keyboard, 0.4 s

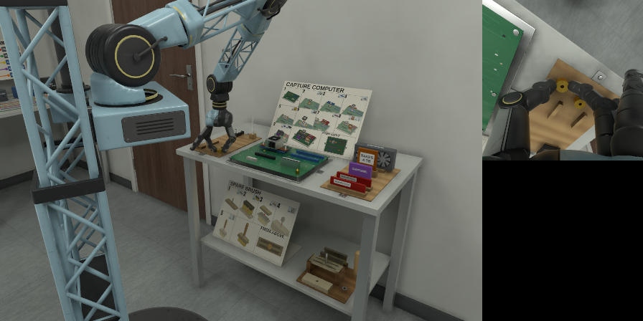R -106 545 1484, -5 100 1, -99 -5 15, 17, tips 0 -22 175, 30 111 168, 0 18 178, -30 108 170. Base. Camera 570, -1 38 93, 100 2 0

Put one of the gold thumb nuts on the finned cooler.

> d11 r32 s2 q3 x15 index 0 -6 3 ring 0 -5 3
